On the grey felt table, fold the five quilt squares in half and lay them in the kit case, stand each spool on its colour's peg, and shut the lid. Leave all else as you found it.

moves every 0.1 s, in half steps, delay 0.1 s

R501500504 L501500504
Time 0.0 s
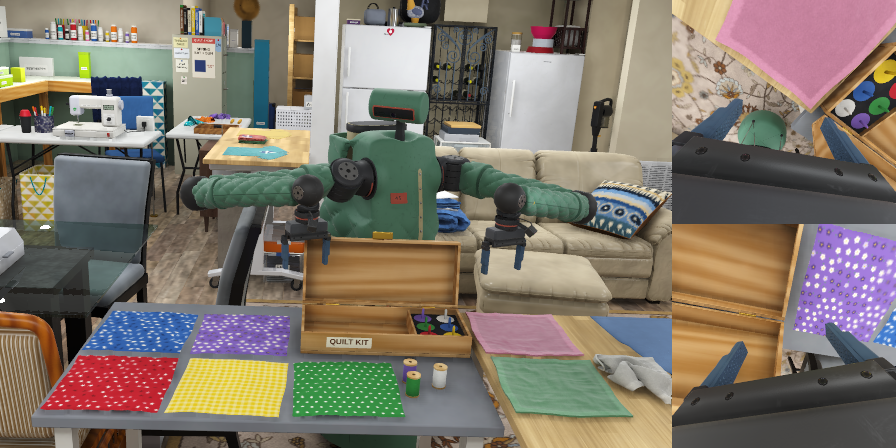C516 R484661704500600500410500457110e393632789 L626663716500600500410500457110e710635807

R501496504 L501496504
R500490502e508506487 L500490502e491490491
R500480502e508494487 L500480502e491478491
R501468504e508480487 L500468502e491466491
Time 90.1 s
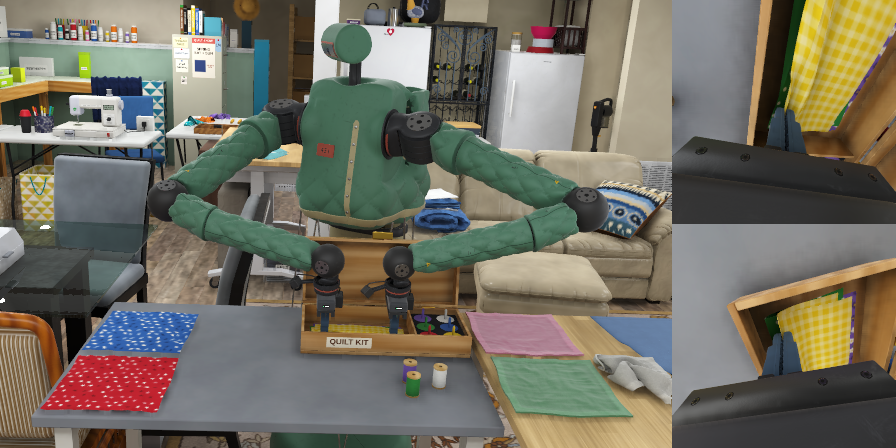C516 R499697672499599514498486599002e386621716 L546697673500599514498486599001e665605679

hold
L501500504498500500500
R500500502500500500518 L501500504498500500518
hold
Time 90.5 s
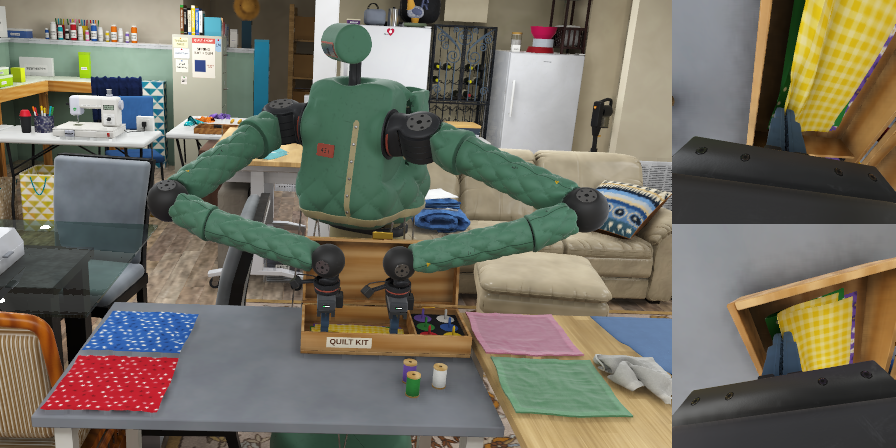C516 R499697672499599514498486599008e386621716 L546697674500599513498487599001e665605680

hold
hold
hold
hold
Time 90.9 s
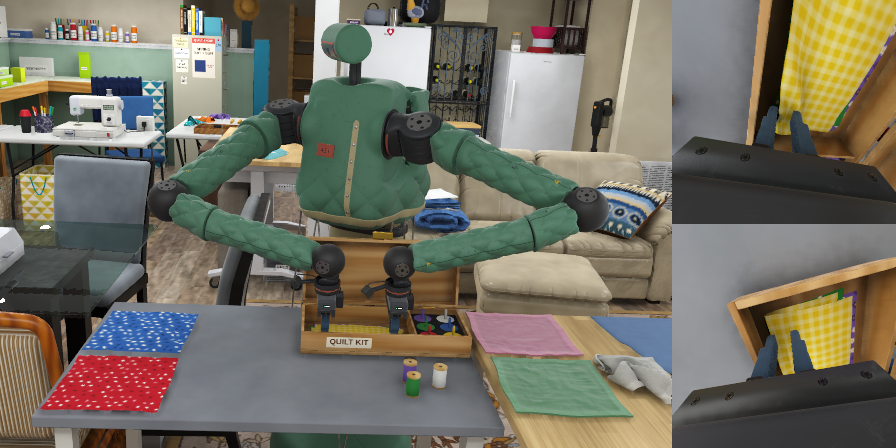C516 R499697672499599514498486599020e386621716 L546697674500599513498487599019e665605680

R499496504 L498494502
R499488504 L498486502
R498474502 L498474502
R498462502 L498464502502500500500
R494450503 L496452503500500500500
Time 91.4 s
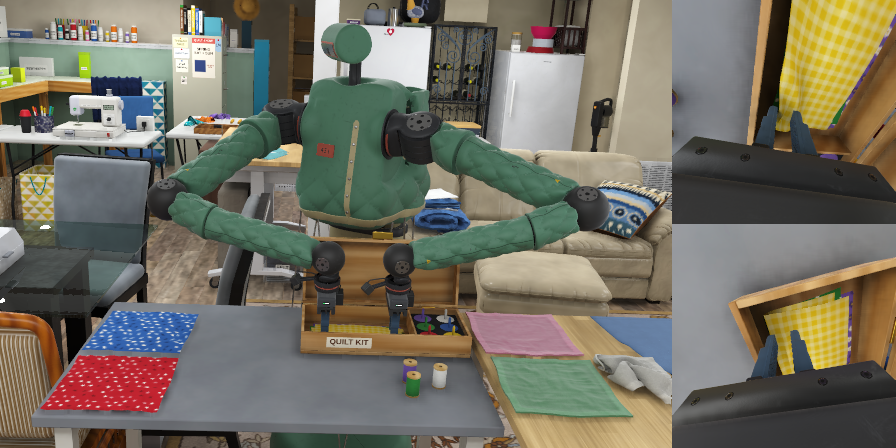C516 R499694673499599514498486599020e386618716 L546694674500599513498487599019e666603680

R492444503498500498500 L494444501
R490438502494500499500 L490438502494500501500
R488440500490500500500 L490440500490500500500
R488450500490500500500 L492450501492500499500
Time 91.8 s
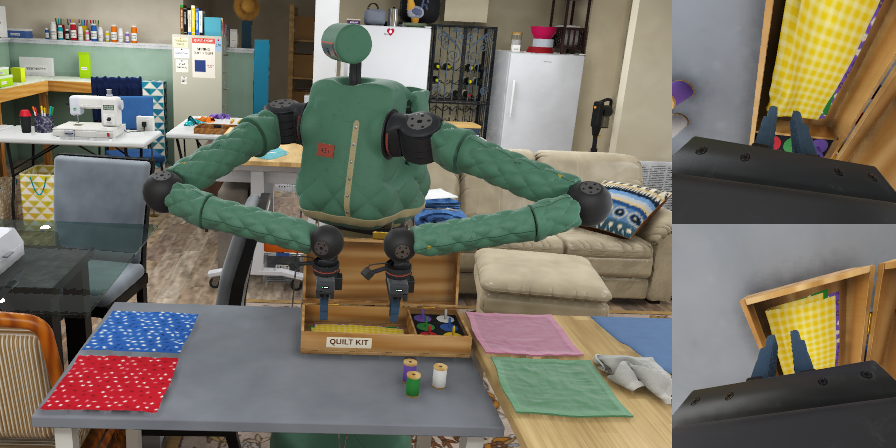C516 R498682672500599511498489599020e382611716 L545681673500599511498489599019e667599680

R490470502 L494470501494500499500
R496484503498500500500 L496484501
hold
hold
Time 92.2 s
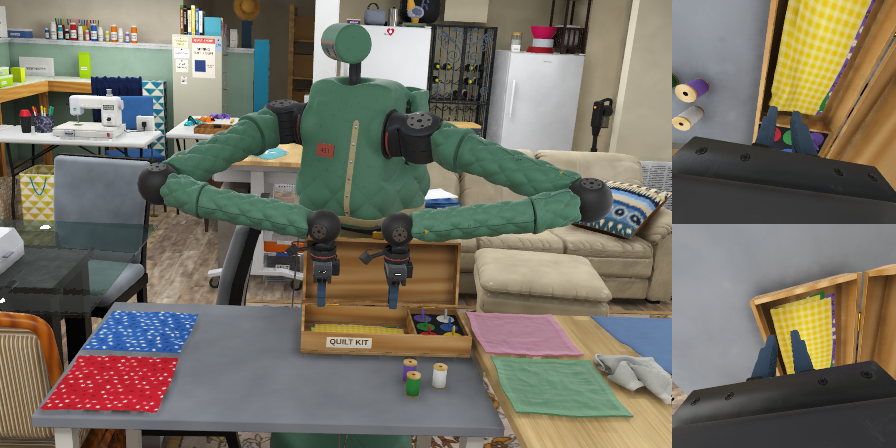C516 R496676672500600507498493600020e380609716 L544675673500600507498493600019e667598680

hold
R486500502500500500530 L486500504500500500530
R468500505 L468500505e471510472
R440498505498500498500 L440498507498500500500e446522452
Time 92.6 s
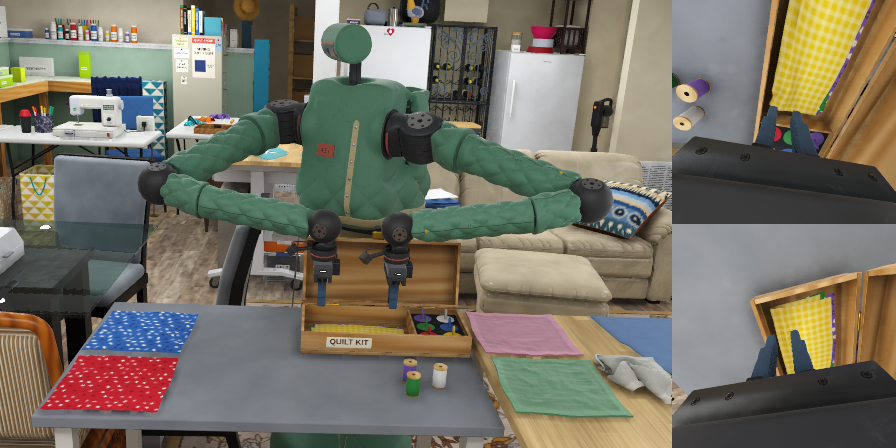C516 R495675672500600507498493600020e378608718 L542675673500600507498493600023e664600677

R418498506496500499500 L418498508
R402498507e435478550 L402498509496500499500
R400498509496500501500 L400498507496500499500
R398496510 L398496510496500501500
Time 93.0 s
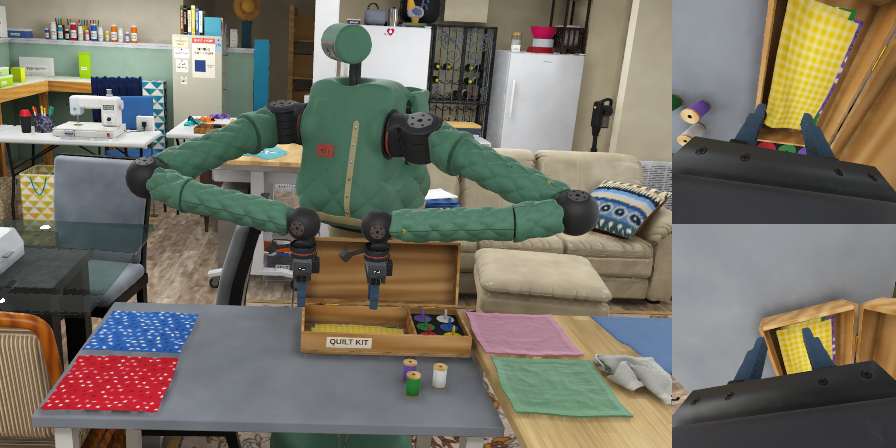C516 R478675673500600505498495600050e364604729 L525675674500600505498495600049e647608664

R400496509496500501500 L400496509496500501500
R402496507 L402496509496500501500
R400498507496500501500 L400498509496500501500e391524448
R400498507 L400498509496500501500e390524454
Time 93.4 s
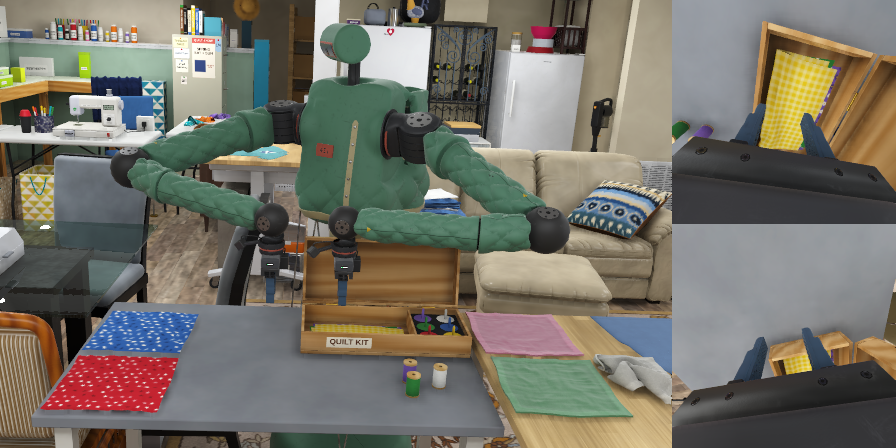C516 R457674674500600503498497600050e351601743 L505674675500600503497497600049e626615654

R398498510 L398498510496500501500e386522459
R402502509498500500500 L400500509
R402504509496500501500 L402504509496500501500
R403508511 L403510511
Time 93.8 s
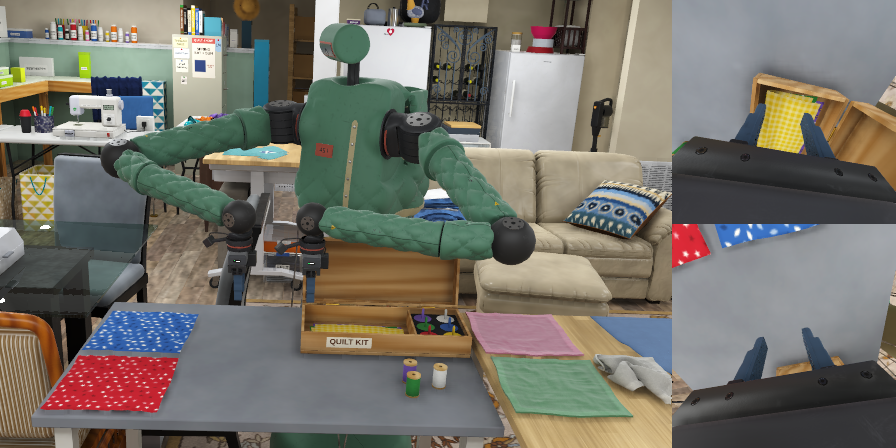C516 R436674676500600501498499600050e341599758 L484674677500600501498499600049e603620646

R401512513 L401514511
R405516513e471490559 L405516513
R403518513e473488559 L405518513
R403518513 L403518513
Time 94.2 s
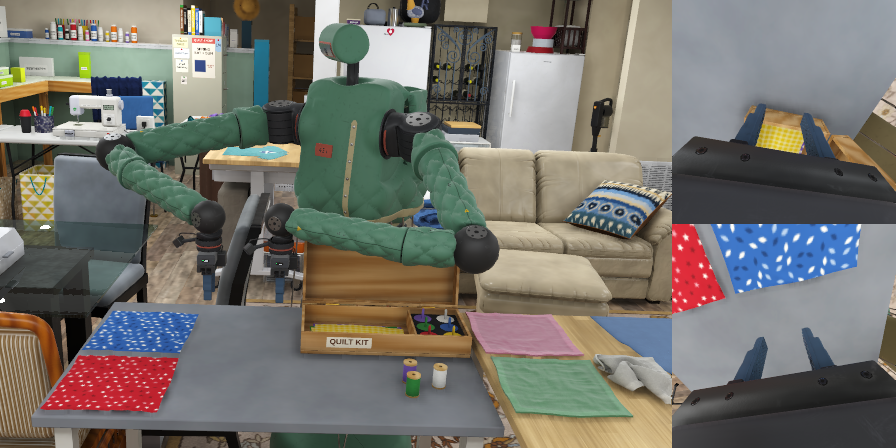C516 R416676678500600500498500600050e334597773 L463676679501600500498500600049e581626644

R403520515 L403518511
R405520513 L407518512e399510503
R405518511 L405518513
R405516513 L405518511
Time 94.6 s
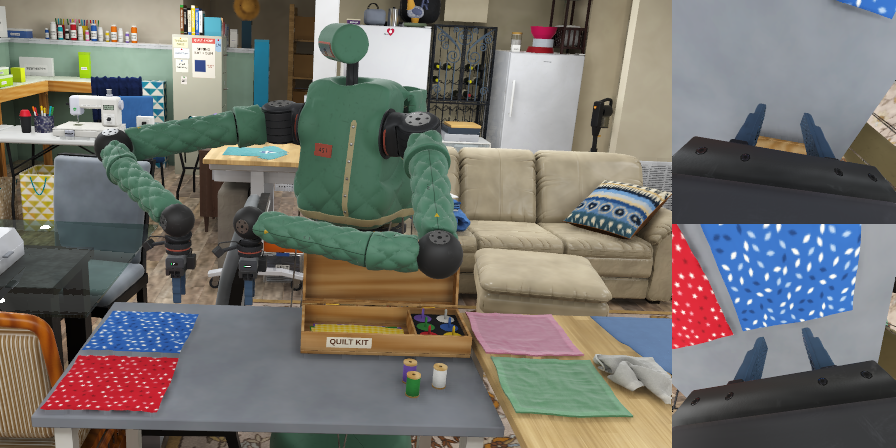C516 R395680680501600500498500600050e329596786 L443680681501600500498500600049e560628645

R405518513 L405518511
R405518513 L405518511
R405518511e492494529 L405518513
R403518513e492492529 L405518511e400502523
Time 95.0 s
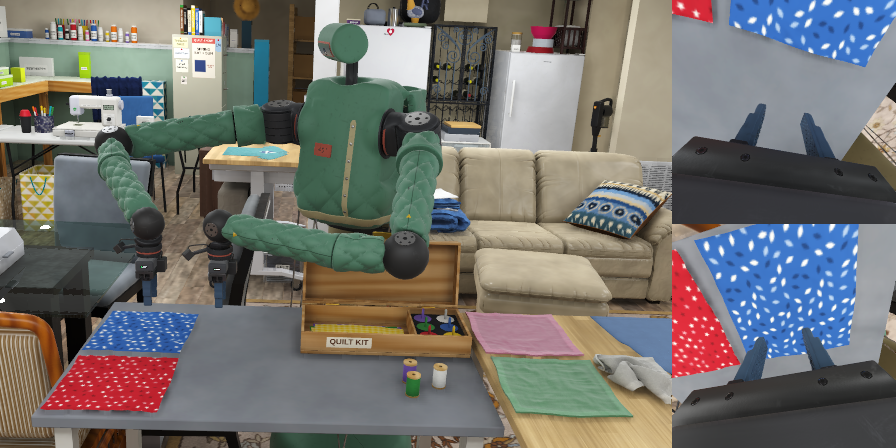C516 R375684683501600500498500600050e327595796 L422684683501600500498500600049e541631649

R409518512 L408518510e407498524
R421522510 L418522508
R434528508 L432530508
R452538505 L455540507
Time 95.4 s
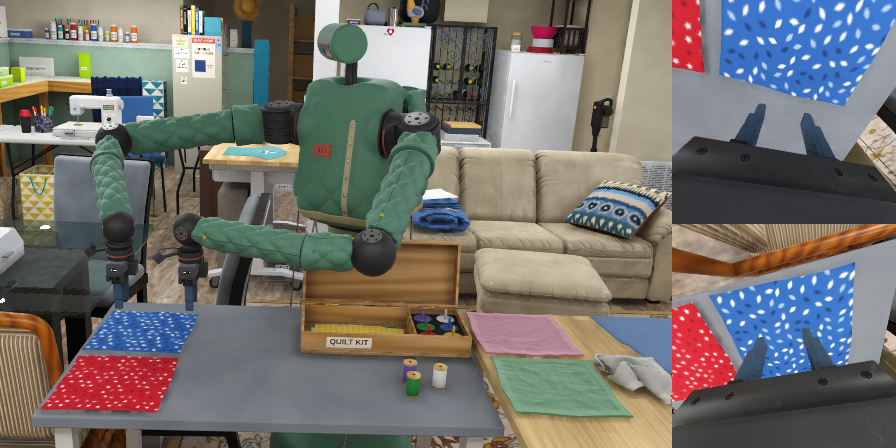C516 R356689685501600500498500600050e325595802 L403688685501600500498500600049e524632654

R470546505 L472548504
R488554504 L488554502
R498552500 L496552503
R504542501 L502542500
